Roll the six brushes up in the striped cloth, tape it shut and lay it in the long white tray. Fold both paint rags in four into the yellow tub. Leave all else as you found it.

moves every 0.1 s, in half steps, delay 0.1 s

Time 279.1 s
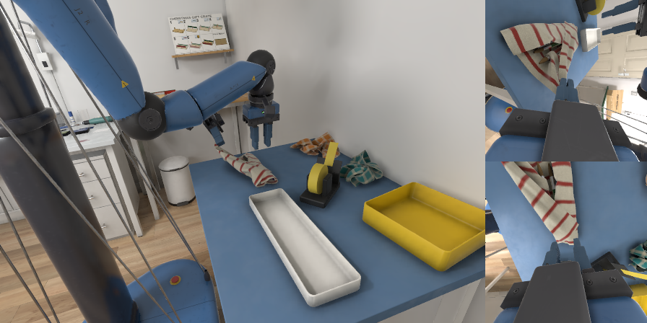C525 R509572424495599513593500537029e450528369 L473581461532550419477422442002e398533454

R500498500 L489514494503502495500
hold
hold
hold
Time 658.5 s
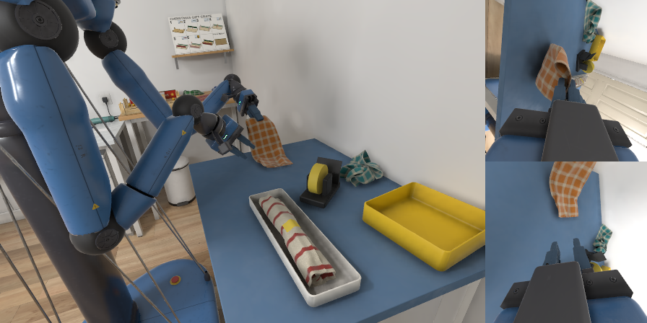C525 R499574422556570545569431522029e422578346 L512567477544556430530417452008e429570477

L512466500507486507500
L512464500509486506500
L511464502509484506500
L511468502507486505500
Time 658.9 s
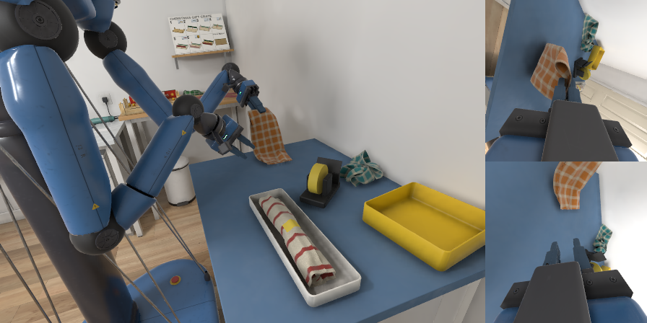C525 R499574422556570545569431522029e422578346 L515559477548563439540423451008e432569477

L507480503505492503500
hold
hold
L500500500
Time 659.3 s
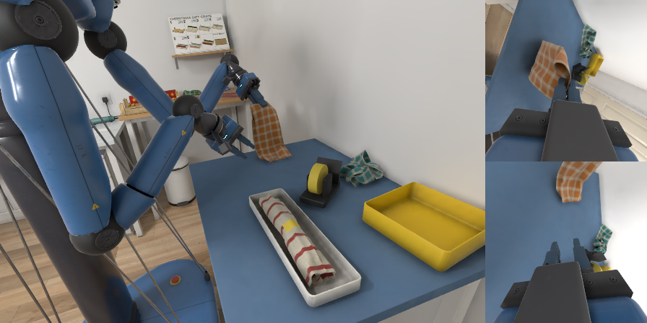C525 R499574422556570545569431522029e422578346 L516555478550567445546426451008e435567478

hold
R500494500 L500494500
R500482500e500484500 L500482500e500484500
R500470500e498468498 L500468500e498470498
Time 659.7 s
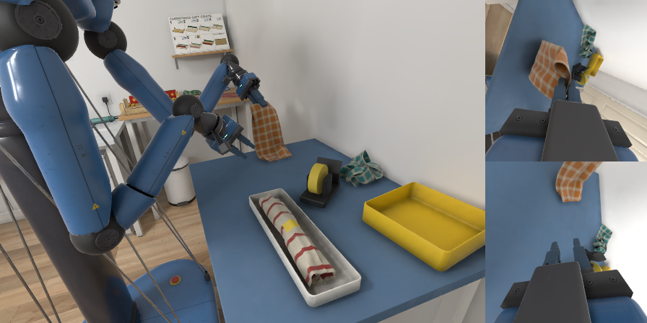C525 R499573422556570545569431522029e422578346 L516555478550567445546426451008e435567478

R500460500e500460498 L500458500e500460500
R500450498e503460504 L498450498e502458502
R500446498e505460505 L498448498e505456503
R500454500e502460502 L500454500e502458502
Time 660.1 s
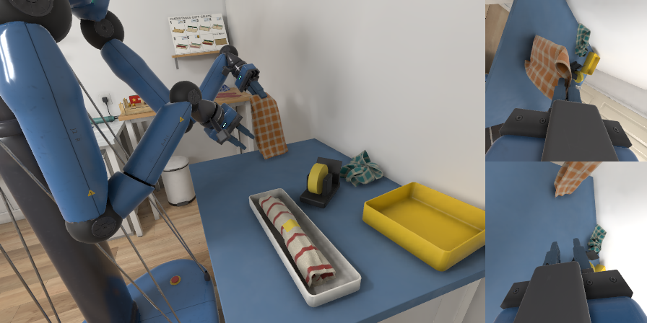C525 R499564421556569545569431522029e422570347 L516545478550567445545426451008e436559478

R500462500e500460498 L500460500e500460500
R500462500e498460498 L500462500e500460500
R498460500e498460498 L500460500e498460498
R498458500e500458498 L500458500e500460500
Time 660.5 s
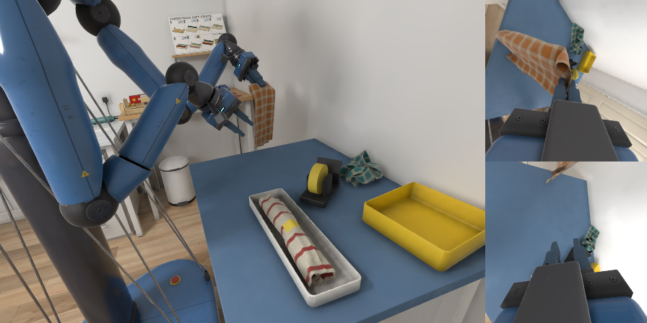C525 R499555421556570545569431522029e423561347 L516536478550567445546426451008e436550478

R500458500e500458498 L500458500e500460500
R500460500e498460498 L500460500e498460498
R500460500e498460498 L500460500e498460498
R500462500e497460496 L500462500e498460498
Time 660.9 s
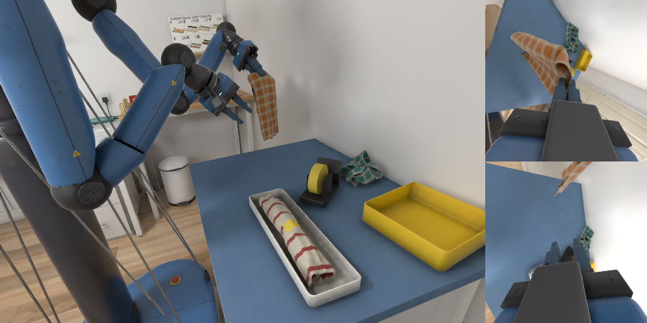C525 R499545422556570545569431522029e423551347 L516527478550567445546426451008e436540478

R500470500e494458493 L500468500e493462497
R500482500e493470493 L498480500e493474495
Re497490496
L500500500
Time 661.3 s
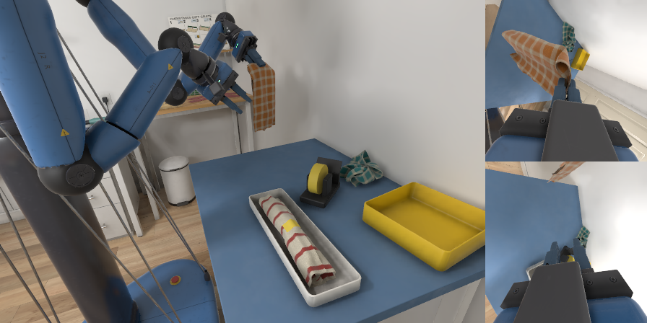C525 R499539422556570545569431522029e422543346 L516520478550567445546426451008e435532478

hold
hold
hold
hold
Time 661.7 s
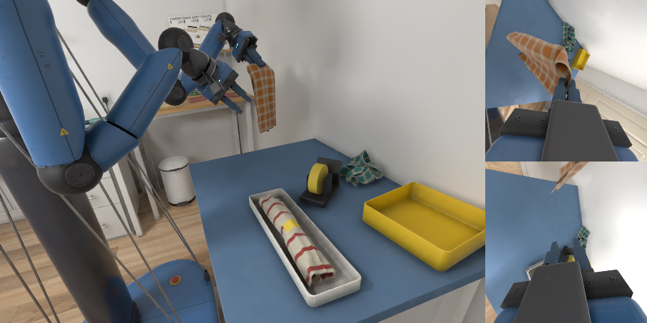C525 R499539422556570545569431522029e422543346 L516520478550567445546426451008e435533478

hold
hold
hold
hold
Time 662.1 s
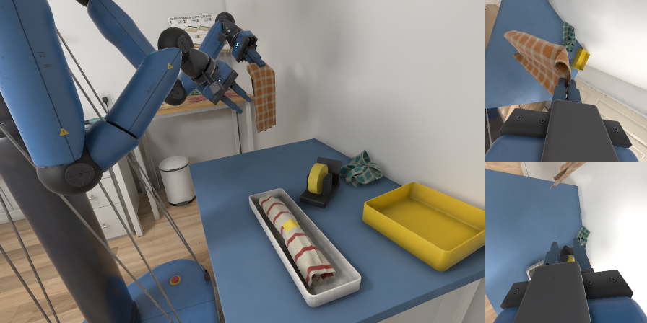C525 R499539422556570545569431522029e422543346 L516520478550567445546426451008e435533478

hold
hold
hold
hold
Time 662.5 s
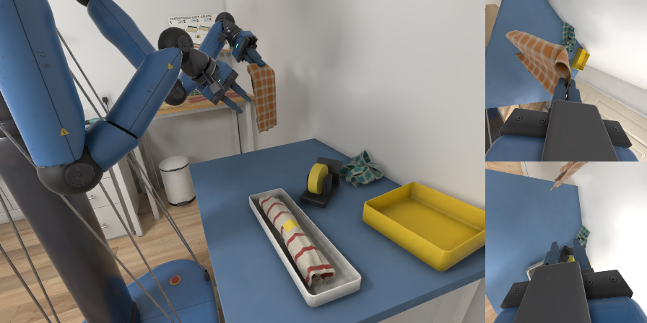C525 R499539422556570545569431522029e422543346 L516520478550567445546426451008e435533478

hold
hold
hold
hold
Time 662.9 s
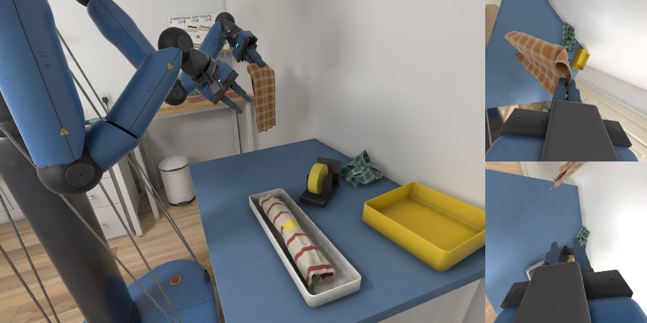C525 R499539422556570545569431522029e422543346 L516520478550567445546426451008e435533478

hold
hold
hold
hold
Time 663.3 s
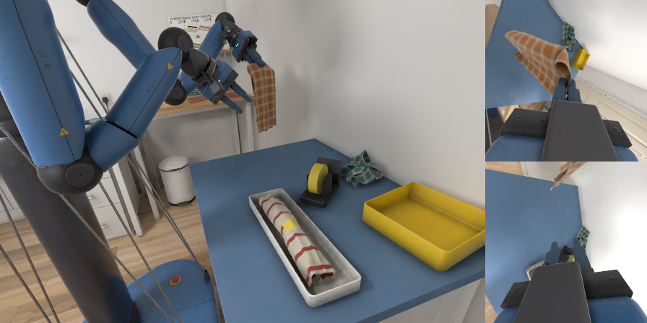C525 R499539422556570545569431522029e422543346 L516520478550567445546426451008e435533478

hold
L502498500
L515492503500496500500
L528488509502490500500
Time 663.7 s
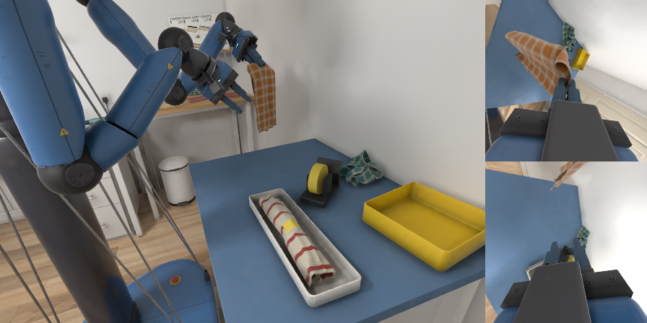C525 R499539422556570545569431522029e422543346 L517520478550567445546426451008e435533478

L533486512502488502500
L533484512502490502500
L533484512502490500500
L533486512500488500500
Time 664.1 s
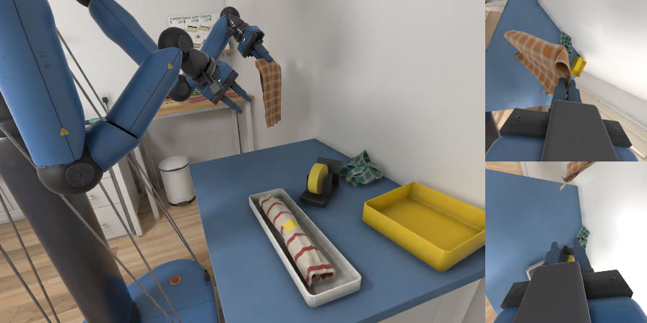C525 R499539422556570545569431522029e422543346 L524517480554568450550427454008e440530479

L533484510500488502500
L533484510502490502500
L533484512502490500500
L531486510502490500500
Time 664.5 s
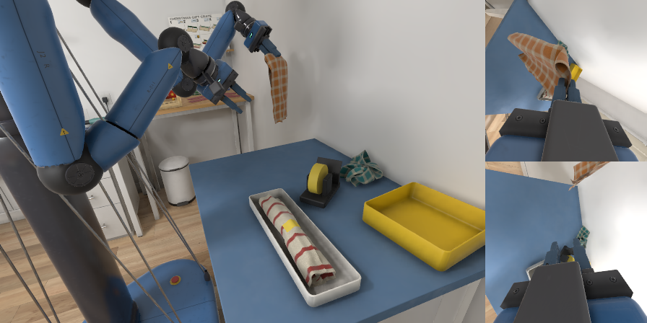C525 R499539422556570545569431522029e422543346 L531513483557569456554428458008e445527480

L518490507502494500500
L504498501500498500500
L500500500
hold
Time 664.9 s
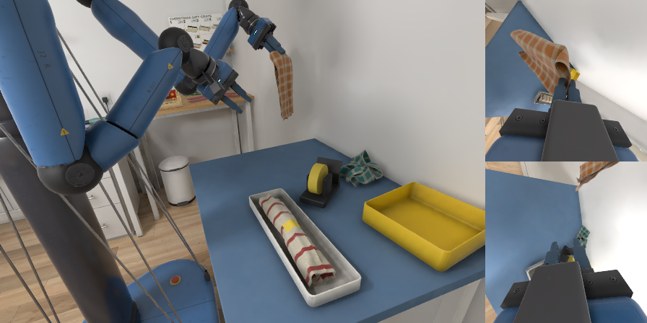C525 R499539422556570545569431522029e422543346 L535512484559569458556428460008e448525481

hold
B501498495
B503493485
B506486471
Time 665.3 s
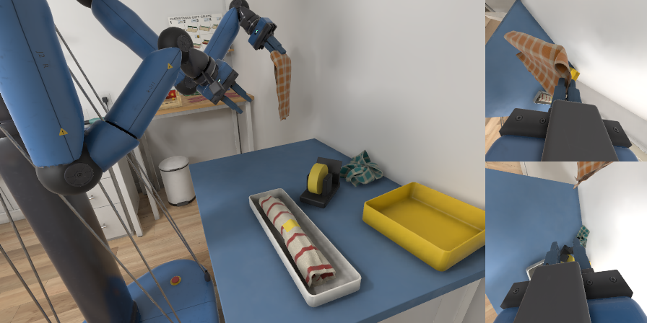C525 R500539420557570544569431521029e422543346 L536512482558569457556428459008e448525480

B508480459
B509474448
B511470439
B512467432
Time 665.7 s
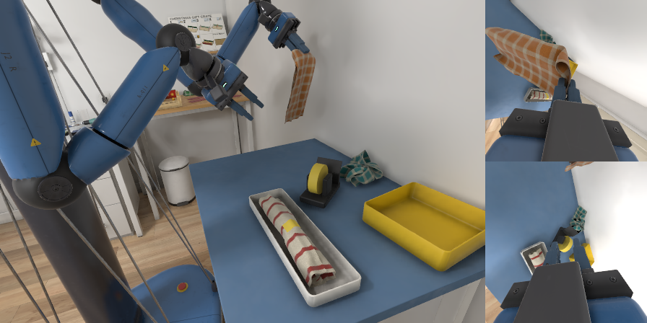C525 R508539397562570536571431511029e420543335 L552512453552569450550428452008e463525466

B512465428
B512465428
B512466430
B511468433
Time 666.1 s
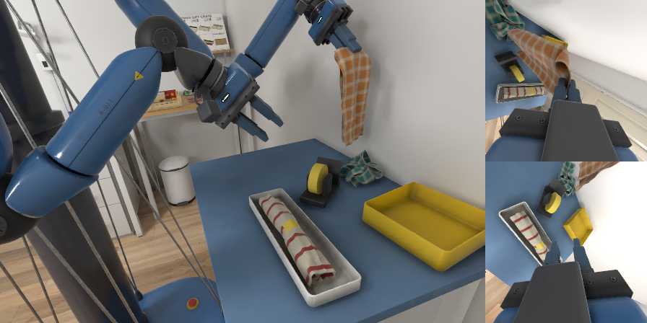C525 R513539357569570521572431495029e415543317 L569512402539569440538428442008e485525435

B510472440
B508476449
B507481460
B505488473
